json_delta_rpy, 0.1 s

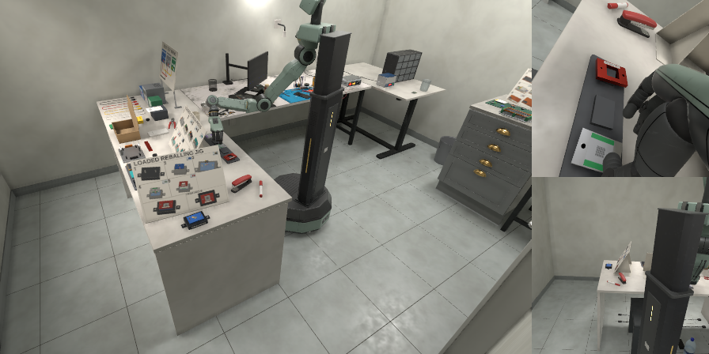R 331 542 58, 0 0 -100, -82 57 0, 34, tips 21 19 134, 21 93 136, 8 52 89, -13 48 80. Base. Camera -984 1708 1019, 50 -64 -58, -77 -64 4

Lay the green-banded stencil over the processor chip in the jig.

{"arm": {"position": {"x": 3.4, "y": -0.9, "z": 0.0}, "rotation": {"roll": -0.1, "pitch": 0.2, "yaw": 3.2}}}
